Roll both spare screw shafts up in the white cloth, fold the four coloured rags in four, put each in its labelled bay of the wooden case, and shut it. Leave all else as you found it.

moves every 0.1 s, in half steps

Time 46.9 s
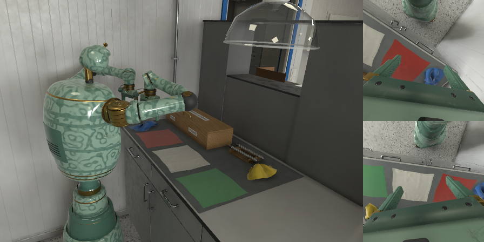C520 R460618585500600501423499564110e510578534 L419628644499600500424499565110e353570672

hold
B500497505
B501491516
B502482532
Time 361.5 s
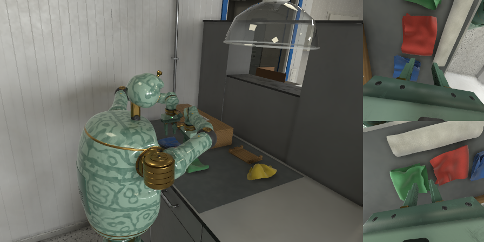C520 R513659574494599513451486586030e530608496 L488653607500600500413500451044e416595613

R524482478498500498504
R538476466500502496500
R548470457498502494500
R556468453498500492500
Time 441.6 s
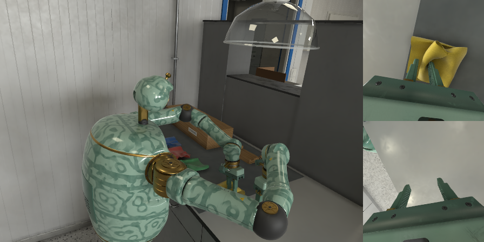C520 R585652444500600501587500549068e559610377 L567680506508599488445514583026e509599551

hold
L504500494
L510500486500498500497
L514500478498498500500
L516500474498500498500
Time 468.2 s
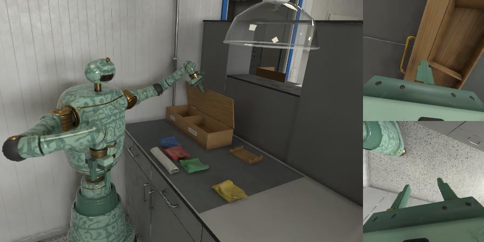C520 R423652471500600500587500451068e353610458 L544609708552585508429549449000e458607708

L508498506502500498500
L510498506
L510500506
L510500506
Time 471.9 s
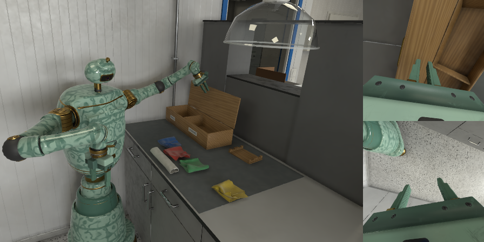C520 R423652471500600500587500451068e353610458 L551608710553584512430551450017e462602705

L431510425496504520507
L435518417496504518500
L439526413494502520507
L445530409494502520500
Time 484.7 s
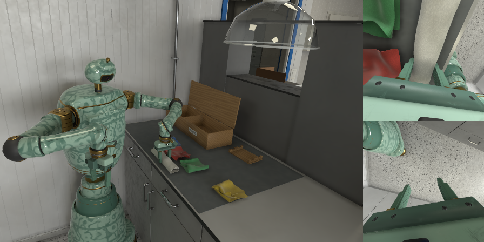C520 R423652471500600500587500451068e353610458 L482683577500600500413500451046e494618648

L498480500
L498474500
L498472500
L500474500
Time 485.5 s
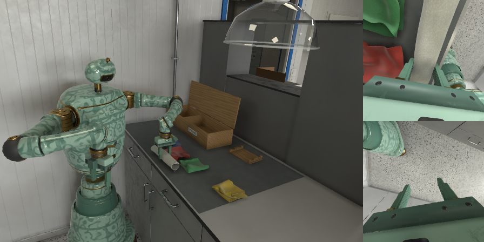C520 R423652470500600500587500451068e353610458 L482677577500600500413500451046e494614648

hold
hold
hold
hold
L496492502
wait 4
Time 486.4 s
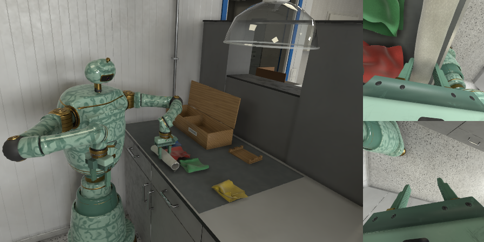C520 R423652470500600500587500451068e353610458 L482677577500600500413500451046e494614648

L498484500
L500474502
L500466504500502498500
L500460506
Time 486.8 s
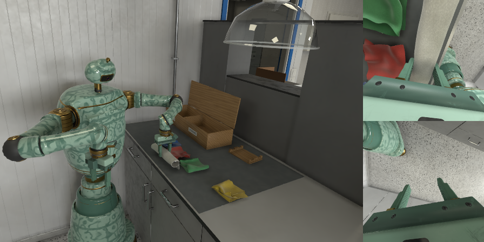C520 R423652470500600500587500451068e353610458 L482673578500600500412500452046e494612649

L502456506
L504456508
L506456510
L506460512
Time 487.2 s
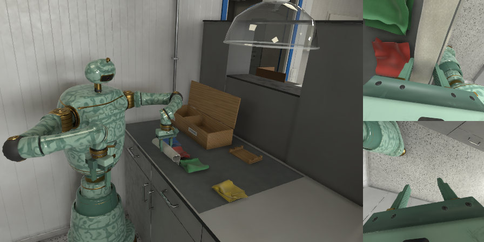C520 R423652470500600500587500451068e353610458 L483665579501600500412500452046e494608651

L506462512
L506464514
L508464516
L508466518
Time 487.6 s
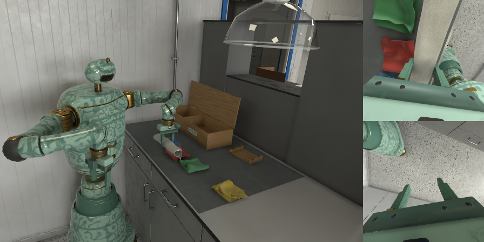C520 R423652470500600500587500451068e353610458 L485659582500600500412500452046e493604654

L510466520
L512468524
L512468526
L512470528
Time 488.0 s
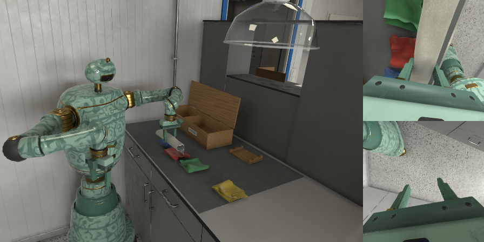C520 R423652471500600500587500451068e353610458 L488654587500600500412500452046e492601659

L514470530
L516472530
L516472532
L518474536
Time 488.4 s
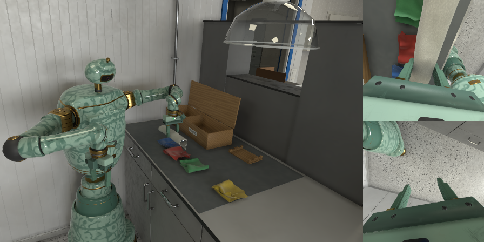C520 R423652470500600500587500451068e353610458 L492649594500600500412500452046e490599665

L518476538
L520478538
L518480536
L516482530
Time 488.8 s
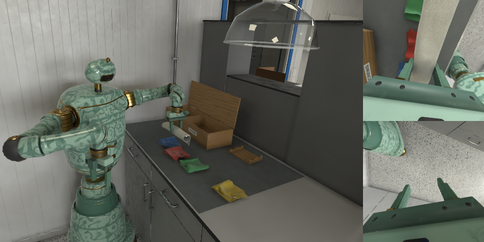C520 R423652471500600500587500451068e353610458 L497646602500600500412500452046e487598673

L510486522
L506490516
hold
hold
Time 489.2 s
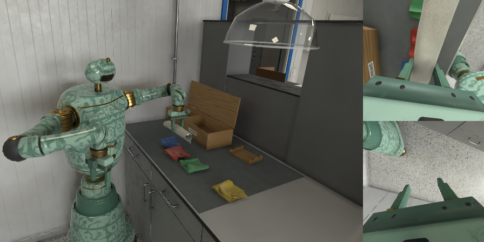C520 R423652471500600500587500451068e353610458 L498646604500600500412500452046e486598675

hold
hold
hold
hold
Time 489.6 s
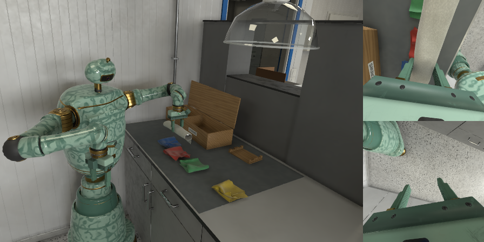C520 R423652471500600500587500451068e353610458 L498646604500600500412500452046e486598675

hold
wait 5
L502488510
L508486520
L512484532
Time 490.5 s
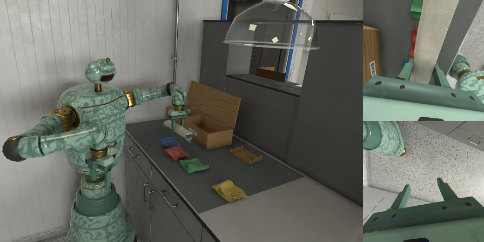C520 R423652470500600500587500451068e353610458 L499645606500600500412500452046e485598677

L516482538
L520480544
L522480546
L522482546
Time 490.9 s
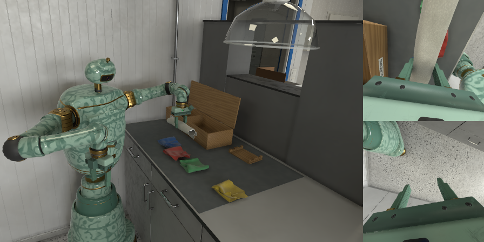C520 R423652471500600500587500451068e353610458 L504643615500600499412500452046e481598683

L522482546
L524482546502500500500
L524482546
L524484546
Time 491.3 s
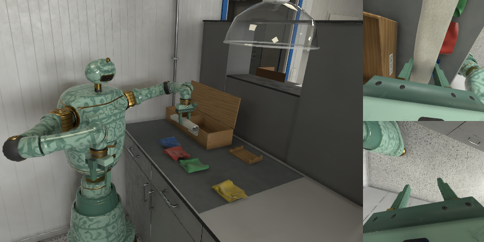C520 R423652471500600500587500451068e353610458 L509640625500600500412500452046e478598689

L524486544
L526486546
L526486544
L526488544
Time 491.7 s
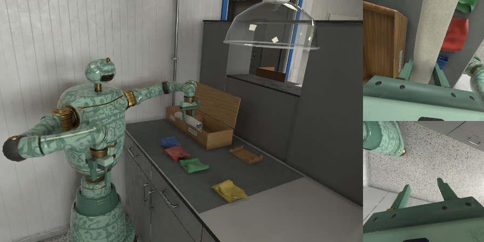C520 R423652471500600500587500451068e353610458 L515639634500600500412500452046e475599693

L526488542
L528490544
L528490544
L528492542
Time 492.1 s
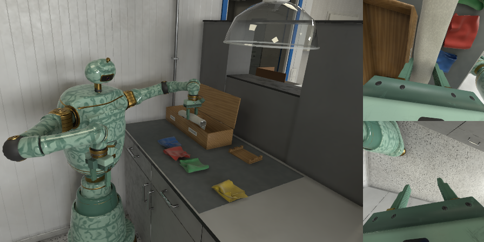C520 R423652471500600500587500451068e353610458 L522639644500600500412500452046e473600695

L528492542
L528492542
L530492542
L530492540
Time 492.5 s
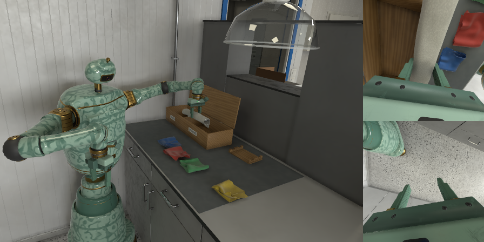C520 R423652471500600500587500451068e353610458 L528639651500600500412500452046e472600695

L530494540
L530494540e500490496
L530494540
L532494538
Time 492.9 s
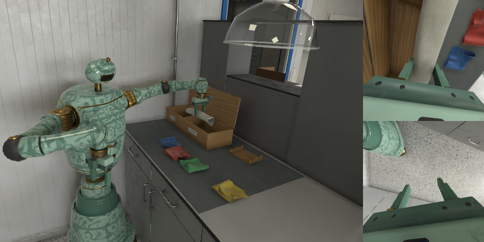C520 R424652471500600500587500451068e353610458 L536639661500600500412500452046e473599694

L532496538
L528496534
L522496528502500498500
L516494520
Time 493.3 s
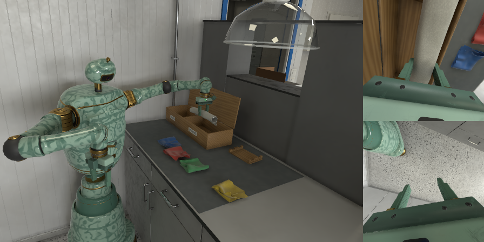C520 R424652471500600500587500451068e353610458 L542640668500600500412500452046e475598692

L510492514
L504492506
hold
hold
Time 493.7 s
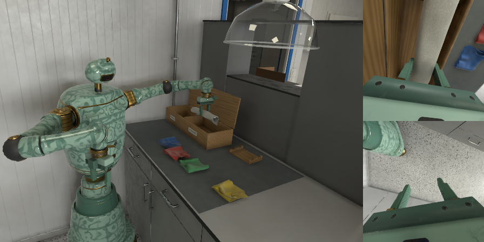C520 R424652471500600500587500451068e353610458 L545641671500600500412501452046e476598691

hold
hold
hold
L496490498
L496488498
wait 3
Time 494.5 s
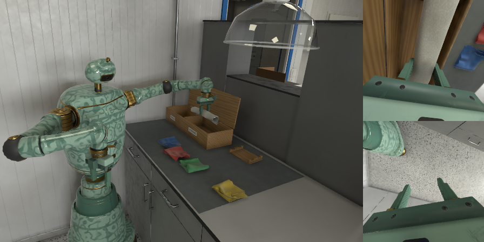C520 R424652471500600500587500451068e353610458 L545640670501600500412501452046e476598691

L498500498
L498508498
L496516500
L496522500
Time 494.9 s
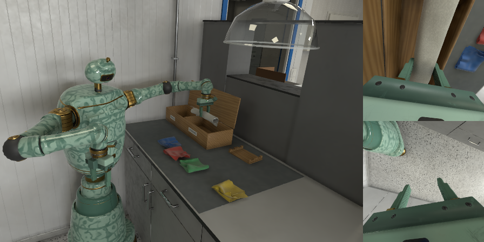C520 R424652471500600500587500451068e353610458 L545643670501600501412501452046e476599691

L496528500498498502500
L496532500
L498532500
L498532500
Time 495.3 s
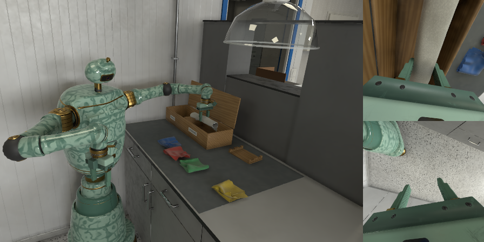C520 R424652471500600500587500451068e353610458 L544651670499600500413499451046e476602692

L496530500
L496530500
L498532500
L500532500
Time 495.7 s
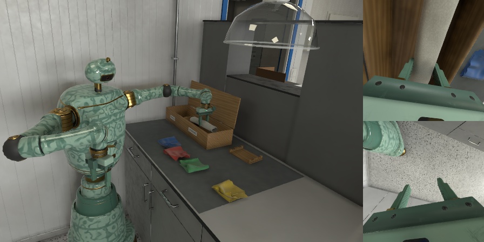C520 R424652471500600500587500451068e353610458 L544661670499600500413499451046e475605693

L502532502
L504530504
L506528504
L512526506
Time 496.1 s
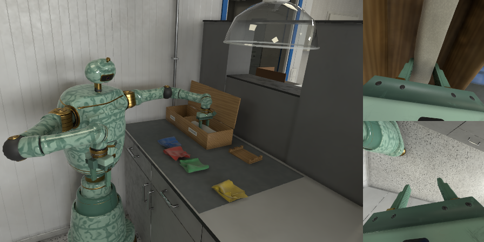C520 R424652471500600500587500451068e353610458 L545668671499600500413499451046e477608692

L516522510
L520520514
L518518512
L514514508
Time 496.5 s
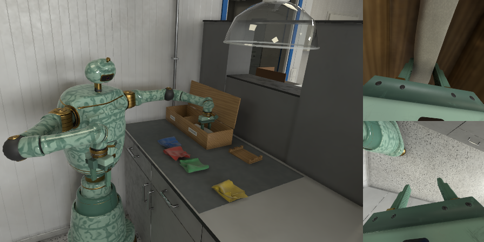C520 R424652471500600500587500451068e353610458 L550675673499600499413499451046e480610687

L510506506
L506500506
L502496502
hold
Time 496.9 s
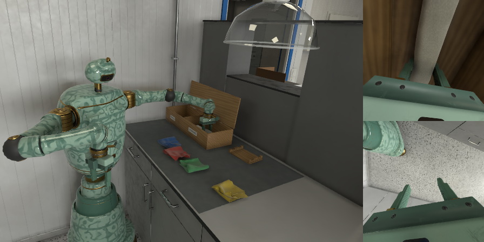C520 R424652471500600500587500451068e353610458 L552678675499600499413499451046e481611685

hold
hold
L498492502
L498496502
L498498500
